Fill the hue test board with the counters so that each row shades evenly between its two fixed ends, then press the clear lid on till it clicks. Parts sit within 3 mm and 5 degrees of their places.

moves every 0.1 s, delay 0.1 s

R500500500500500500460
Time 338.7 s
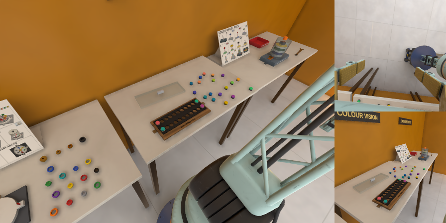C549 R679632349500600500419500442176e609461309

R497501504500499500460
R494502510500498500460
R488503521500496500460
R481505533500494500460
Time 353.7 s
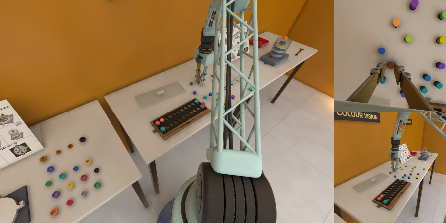C549 R564689492500600500558500419031e554521409

hold
hold
hold
hold
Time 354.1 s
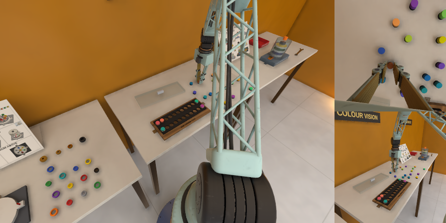C549 R564689492500600500558500419024e554521409

hold
R500499500
R500493500
R499486498
R494477491
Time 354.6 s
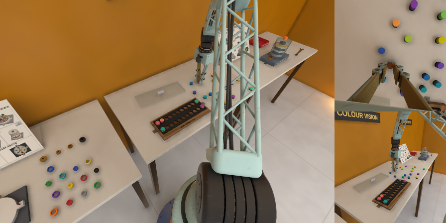C549 R564687491500600500558500419023e554521408

R487474482
R478476469
R472484460
R468492454
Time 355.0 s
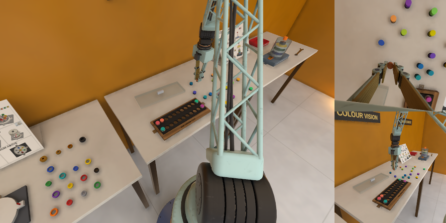C549 R558678482500600502558501419023e551509402

R468497452
R467501452
R467501453
R467500453
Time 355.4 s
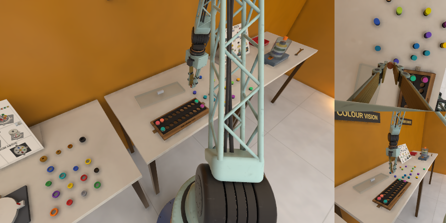C549 R544677462501600502558501419023e542497393

R468500453
R468500453
R468500452
R468500453
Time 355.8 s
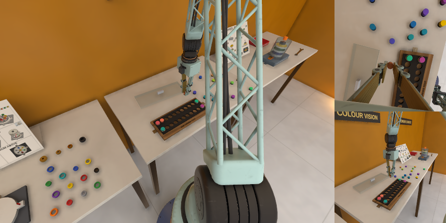C549 R531677442501600502558501419023e533489386

R467500453
R467500453
R468500452
R468501453
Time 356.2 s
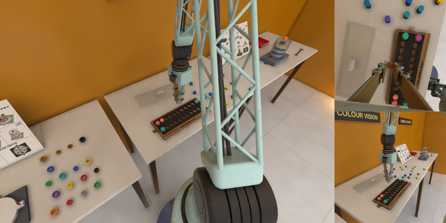C549 R517677423501600502558501419023e523483379

R468501454
R470503457
R474504462
R481507471
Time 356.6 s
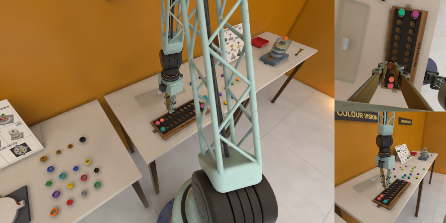C549 R504677404501600501558501419023e512479373

R487509481
R493510492
R498510497
R500508500
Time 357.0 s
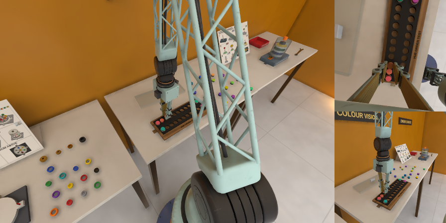C549 R499681397500600500558500419023e506480373

R500506500
hold
hold
hold
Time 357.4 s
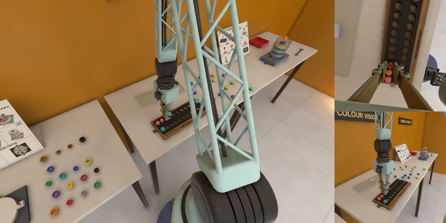C549 R499683397500600500558500419023e506482375

R500502501
R500504501
R500507500
R500507500501500500514
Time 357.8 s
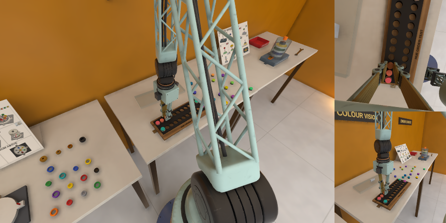C549 R499684397500600500558500419023e506483376

R500505500
hold
hold
hold
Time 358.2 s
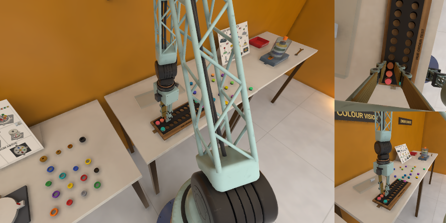C549 R499686397500600500558500419038e505485378

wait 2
R500495500
R501490501
R507485507
R513484516
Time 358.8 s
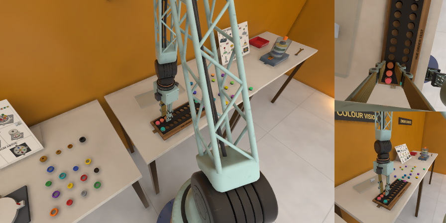C549 R500684397500600501558500419038e506483376

R523488528
R530495537
R535500543
R536500544
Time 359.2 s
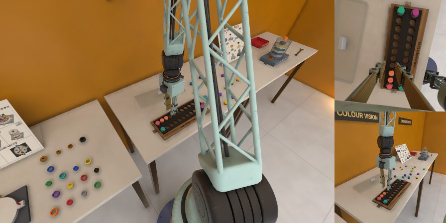C549 R508679408500600500558500419038e515481376

R536500544
R536501544
R536501544
R537500545
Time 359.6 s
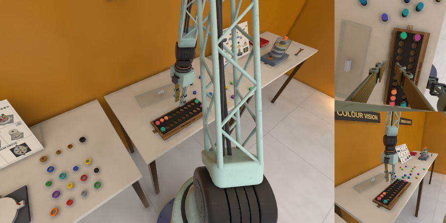C549 R523679426499600499558500419038e528485382

R537500545
R536500544
R536501544
R536501544
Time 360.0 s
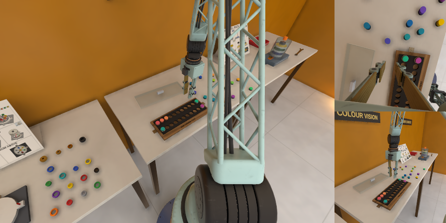C549 R538679444499600499558500419038e538491388

R537501545
R536501545
R536500545
R536500545
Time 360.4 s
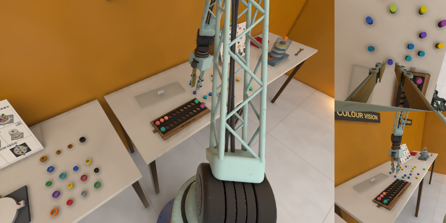C549 R553679463499600498558499419038e548499395

R536501545
R536501544
R536501544
R536501544
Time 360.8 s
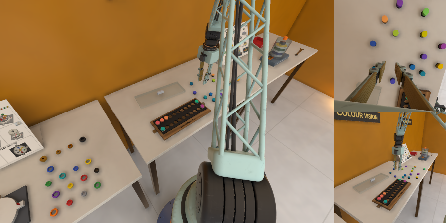C549 R568679481499600498558499419038e557509401

R536501545
R536502545
R535505543
R532508540
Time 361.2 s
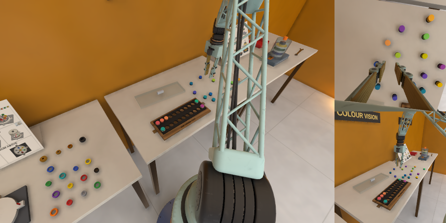C549 R584678500499600498558499419038e566524408

R525512533
R518513524
R510512514
R504508507
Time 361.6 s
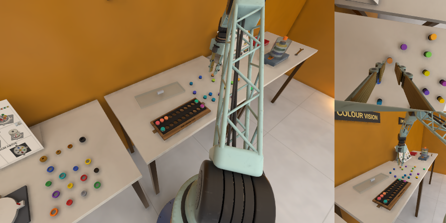C549 R595682513499600498558499419038e572540415

hold
R499501501
hold
hold
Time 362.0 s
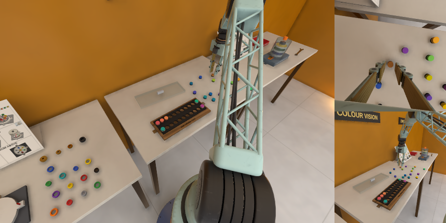C549 R596685515500600500558500419038e572542415

R500505500
R500510500500500500493
R500513500
R500509500
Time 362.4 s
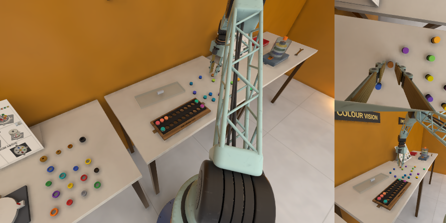C549 R596687515500600500558500419037e572542416

R500505500
hold
hold
R500500500500500500469
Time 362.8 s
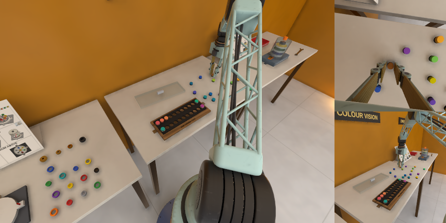C549 R596689515500600500558500419031e572544416

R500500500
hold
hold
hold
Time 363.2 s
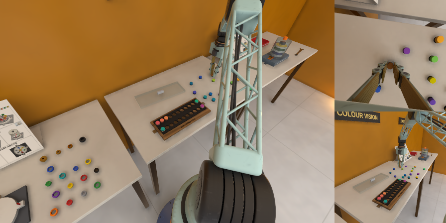C549 R596689515500600500558500419024e572544416

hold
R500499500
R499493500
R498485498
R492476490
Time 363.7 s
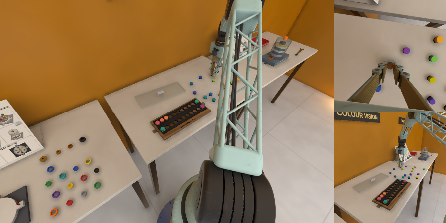C549 R596688515500600500558500419023e572543416

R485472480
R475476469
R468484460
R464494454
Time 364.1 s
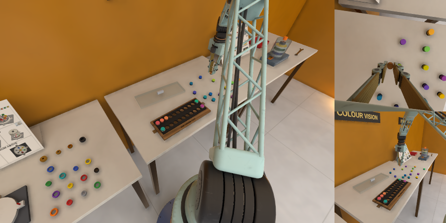C549 R588678506500600502558502419025e568528410

R463497453
R463500454
R464500454
R463500453
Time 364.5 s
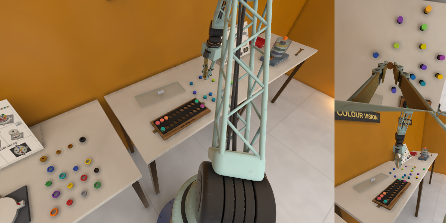C549 R573677486501600503558502419023e560511402

R463500453
R463500454
R464500454
R464500454
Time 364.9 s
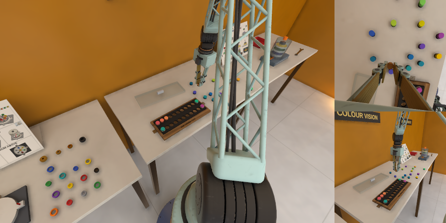C549 R557677466501600502558502419023e551499394

R464500454
R463501454
R463500454
R463500455
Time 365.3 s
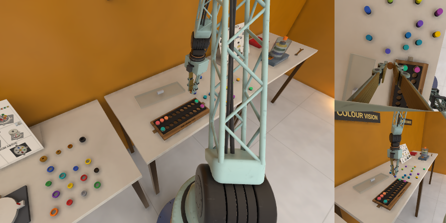C549 R542677447501600502558501419023e541490388

R463500454
R464501454
R463501454
R463500454
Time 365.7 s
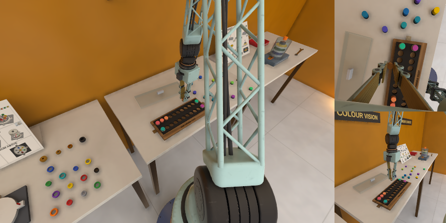C549 R527677428501600502558501419023e530484381

R463500455
R466502457
R470505461
R477507470
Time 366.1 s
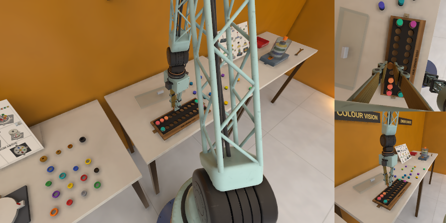C549 R512677409501600502558501419023e519480375

R484509480
R492510491
R497510497
R500508500
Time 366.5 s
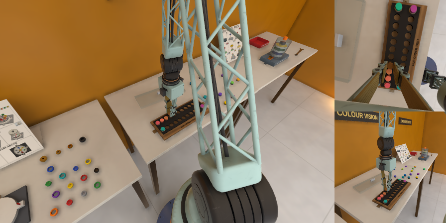C549 R506681402500600501558500419023e512481375

R500506501
R500503500
hold
R500500500
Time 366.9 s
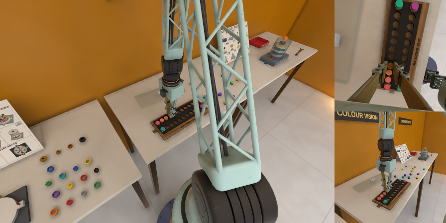C549 R506683401500600500558500419023e512483377

hold
hold
R500502500
R500504500
R500507500
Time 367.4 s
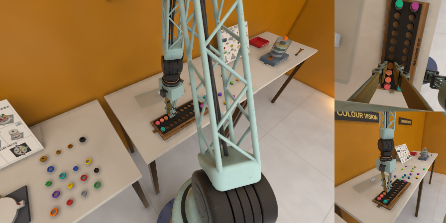C549 R506683402500600500558500419023e512483378

R500508500500500500514
hold
R500502500
hold
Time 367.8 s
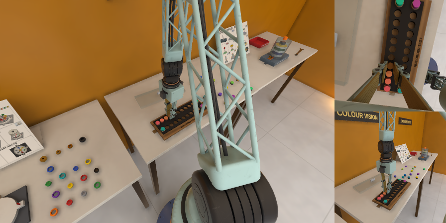C549 R506686402500600500558500419026e511485380

hold
hold
hold
R500495500
R502489501
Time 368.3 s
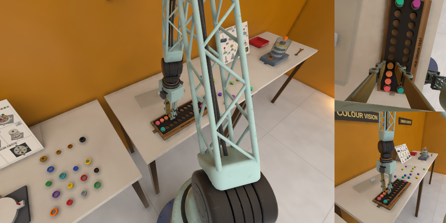C549 R506686402500600500558500419038e511485380

R509484506
R518484514
R531489522
R541496529
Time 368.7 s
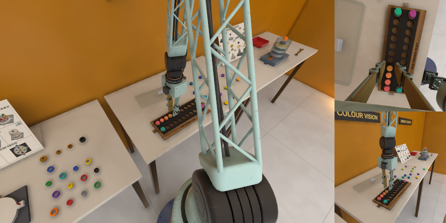C549 R511679405500600500558500419038e515481376

R546500533
R548501534
R548500534
R548501534
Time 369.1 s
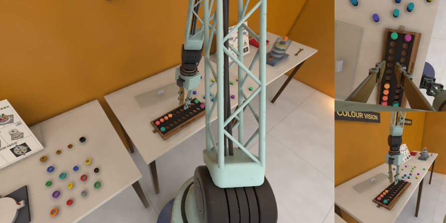C549 R530679419499600499558500419038e531483380

R548500534
R548500534
R549500534
R549500534
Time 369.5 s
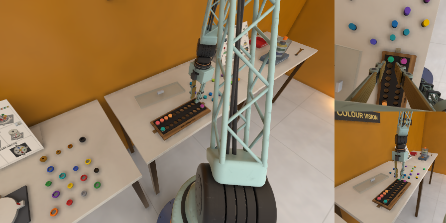C549 R550679433498600499558500419038e546487384

R548501534
R548501534
R548500534
R548501535
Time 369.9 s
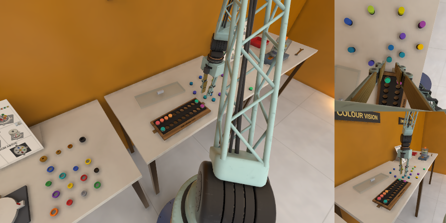C549 R570679447498600499558500419038e559492388

R547501535
R548501534
R548500534
R548501534
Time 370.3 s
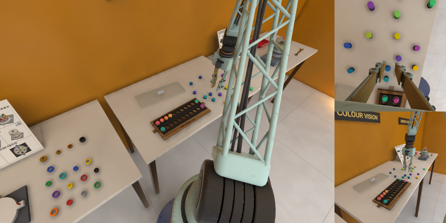C549 R590679462498600499558500419038e570500392

R548501535
R548501535
R548501535
R548501534
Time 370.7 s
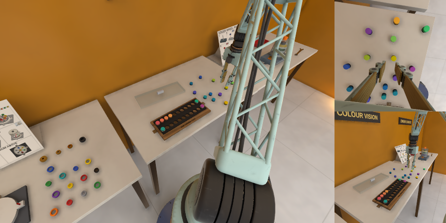C549 R610679476498600498558500419038e582511396

R547501534
R547502534
R546504534
R543508532
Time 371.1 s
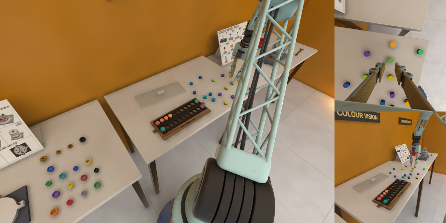C549 R630679490498600498558499419038e592525401

R535511526
R526513520
R514512512
R506509506
